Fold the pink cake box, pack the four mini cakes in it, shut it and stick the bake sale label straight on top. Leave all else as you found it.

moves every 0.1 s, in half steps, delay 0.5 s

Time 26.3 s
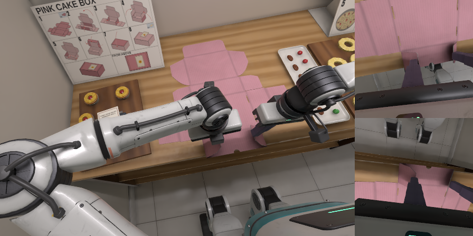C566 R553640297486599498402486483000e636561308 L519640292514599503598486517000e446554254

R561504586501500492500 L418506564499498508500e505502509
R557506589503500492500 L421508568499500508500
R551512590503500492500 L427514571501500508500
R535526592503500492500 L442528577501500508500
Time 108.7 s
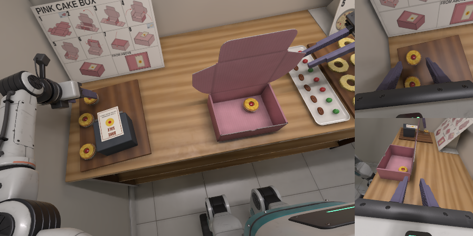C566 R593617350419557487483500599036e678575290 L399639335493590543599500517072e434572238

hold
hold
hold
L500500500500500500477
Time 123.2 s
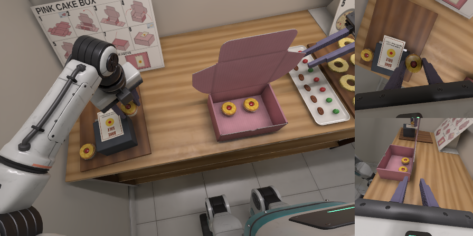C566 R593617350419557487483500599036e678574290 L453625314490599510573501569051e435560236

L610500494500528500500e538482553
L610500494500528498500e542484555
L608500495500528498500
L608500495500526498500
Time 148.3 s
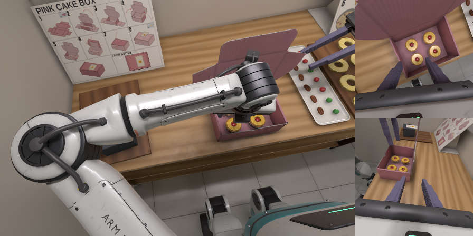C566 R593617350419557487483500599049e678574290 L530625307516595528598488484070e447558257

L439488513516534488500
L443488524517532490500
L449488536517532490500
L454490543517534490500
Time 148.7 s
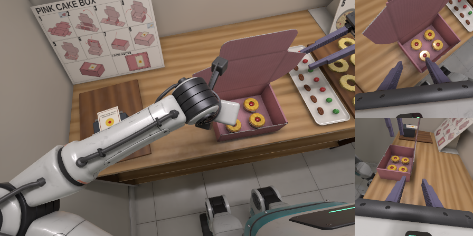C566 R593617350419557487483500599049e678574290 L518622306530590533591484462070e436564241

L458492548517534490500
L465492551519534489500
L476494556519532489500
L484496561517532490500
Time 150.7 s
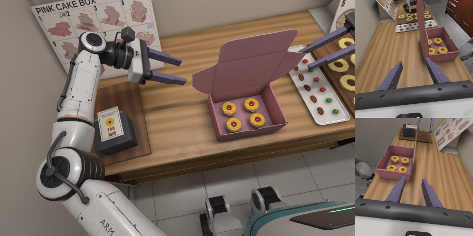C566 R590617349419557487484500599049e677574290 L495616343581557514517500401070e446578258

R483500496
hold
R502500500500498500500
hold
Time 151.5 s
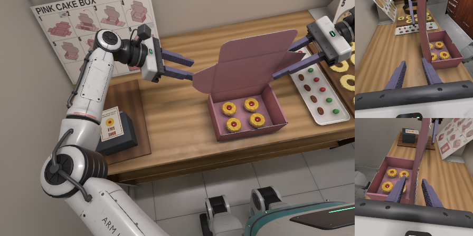C566 R564617342419557487483500599049e670574296 L503616344581557514517500401048e447579259

R500500500500500500464
hold
hold
hold
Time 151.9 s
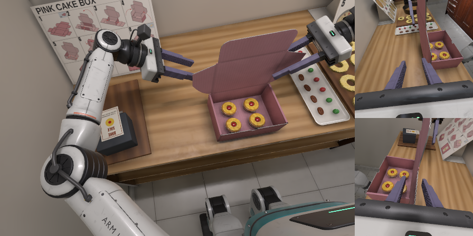C566 R564617342419558486483500598049e670574297 L503616344581557514517500401048e447579259

hold
L501500496
L512500470e478492471
Re502494500 L522502442
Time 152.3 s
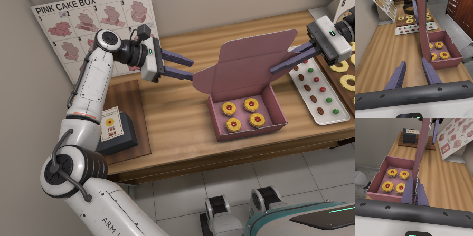C566 R564617342419558486483500598002e669574297 L503616344581557514517500401048e447579259

L532500443
L541498460
L547500477
L547500489
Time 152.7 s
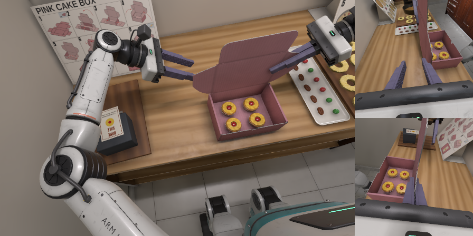C566 R564617342419558486482500598002e669574297 L504616343581557514517500401048e446579259

L550500499
L551498505
L544500512
L535500517
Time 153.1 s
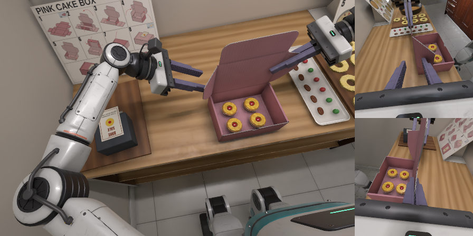C566 R564617341420557485482500598002e669573297 L511616332581558514517500402048e440577250

L518500514
L507500507
L500500502
hold
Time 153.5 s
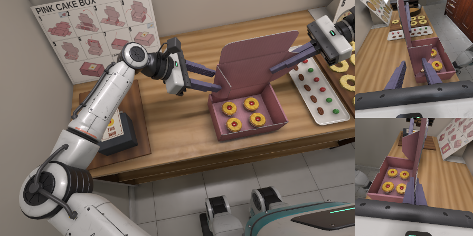C566 R564617342420558485482500598002e669573297 L522616332581557514517500401048e441577252

hold
hold
L500500500500500500460
L500500500500500500460
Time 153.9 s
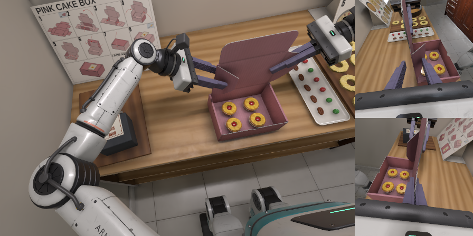C566 R564617342419558486482500598002e669573297 L525616335581557514517500401048e444578255

L500500500500500500460
L500500502500500500466
hold
L500500500
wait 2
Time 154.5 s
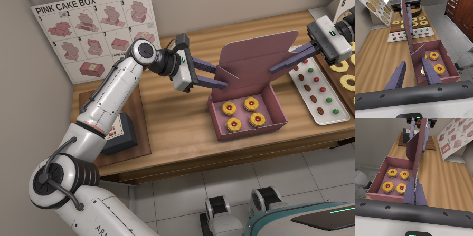C566 R564617342419558486483500598002e669573297 L525616334581557513517500401040e444578255

R500500500500500500540
R500500500500500500540
R500500500500500500540
R500500500500500500540
R500500500500500500540
R500500500500500500528
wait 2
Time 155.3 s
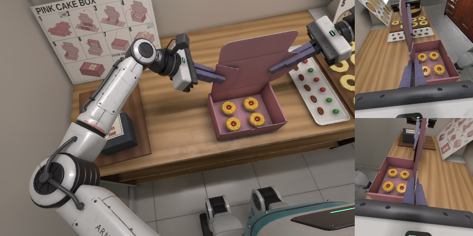C566 R564617342419558486483500598002e669573297 L525616334581557513516500401006e444578255

hold
hold
R525500505
R569500514
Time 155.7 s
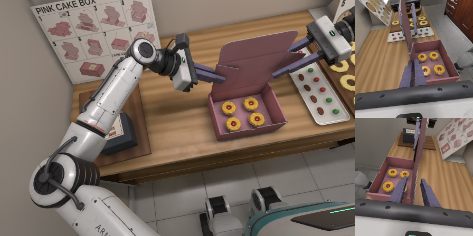C566 R564617342419558486483500598042e669573297 L525616334581557513516500401006e444578255

R600500520
R606500521
R594498525
R577498531500500500500
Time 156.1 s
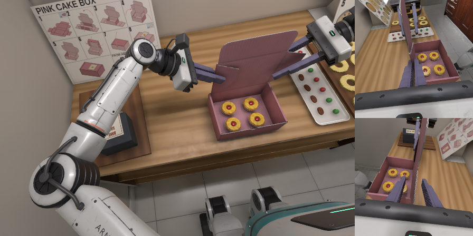C566 R564617342419558486483500598048e669573297 L525616334581557513516500401006e444578255

R547496548e482496517
R510496567e448494544
R466494557e434496546 Le498492498
R424496523e454496533
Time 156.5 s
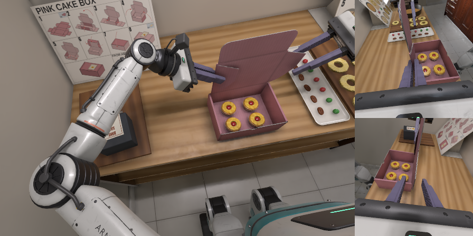C566 R582617346419557486483500599048e676574291 L525616334581557513516500401006e444578255

R424500478
R458500435
R483500422
R479498434
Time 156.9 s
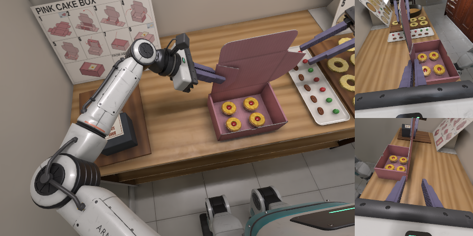C566 R593616356419557486483500599048e672574295 L525616334581557513517500401006e444578255

R465500454
R459500469
R457500480
R451500485
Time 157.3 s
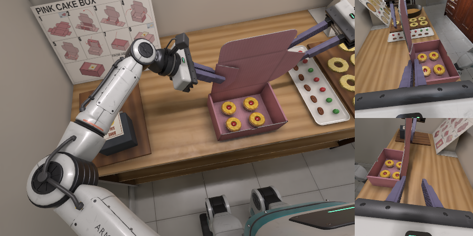C566 R580616353420558486483500598048e670574296 L525616335581557513516499401006e444577255

R452500491e480492515
R456500502
R469498508
hold
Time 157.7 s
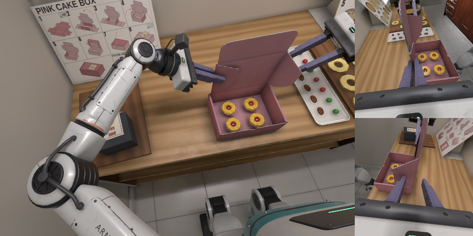C566 R574616342419558486483500599048e675573292 L525616334581557513516499401006e444577256

R496500501
hold
hold
hold
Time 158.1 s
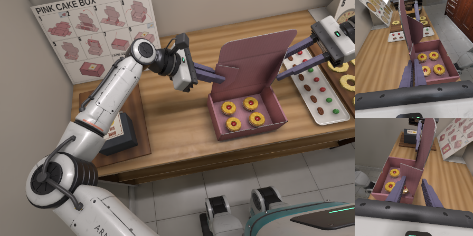C566 R564616340419558486483500598048e671572296 L525616335581557514517500401006e444576255

R500500502500500500460
R500500502500500500460
R500500500500500500460
R500500500500500500460
R500500500500500500481
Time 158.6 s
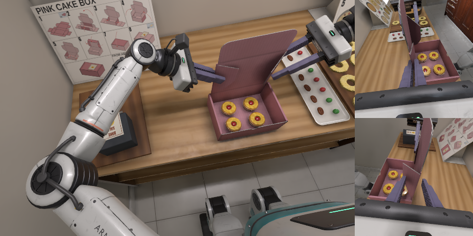C566 R562616340419557486483500599048e669572297 L525616335581557513517500401006e444577255

R500500500
hold
R500500500500502500497
hold
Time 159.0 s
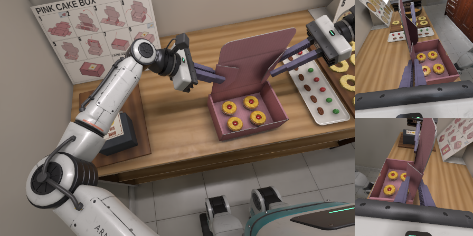C566 R562616341419557486483500598007e669572297 L525616334581557513516500401006e444577255

hold
R500500502502502500508
hold
L500500500500498500540
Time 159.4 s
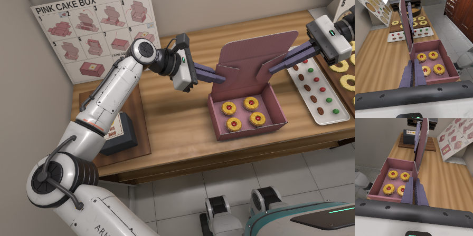C566 R562616340419557485482500598006e669572297 L525616334581557513516500401006e444577256

L500500500500498500540
L500500500500498500540
L500500500500498500540
L500500500500498500526
hold
L477494497
L440484492
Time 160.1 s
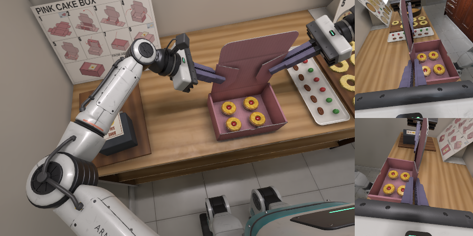C566 R562616341419557486483500598006e669572297 L525616334581557513516500401012e444577255

L417472498500500502500
L421464513499502504500
L445456540497502508500
L475452566498500514500
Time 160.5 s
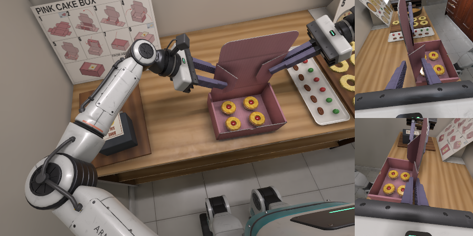C566 R562616341419558487483500599006e670572296 L525616334581557514517500401046e443576255

L508452572497500519500
L541452561497500521500
L565454543497500521500e569446557
L579456529499500518500e562446542
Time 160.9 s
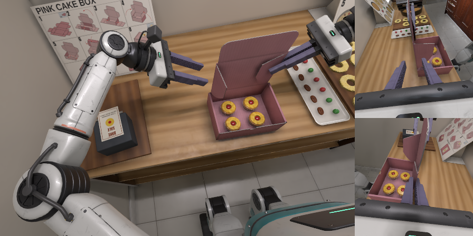C566 R562616341419558487483499599006e670572296 L508608337579560513517500401048e443574254

L584458522499498518500
L585460518499498518500
L587464514498500516500
L588468508498500516500
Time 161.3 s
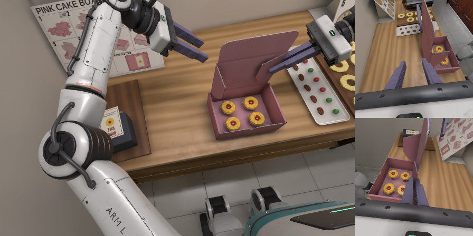C566 R562616341419558487483499599006e670572296 L512599349571569512516500401048e453567266

L591474499498500516500e578458521
L592480491499500518500
L572488482498500514500
L536494473
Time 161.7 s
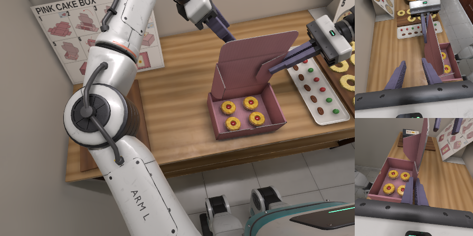C566 R562616341419558487483499599006e670573296 L530590354561579510517500401048e468556276

L511500462
L503506453
L507518451e451496479
L508532454
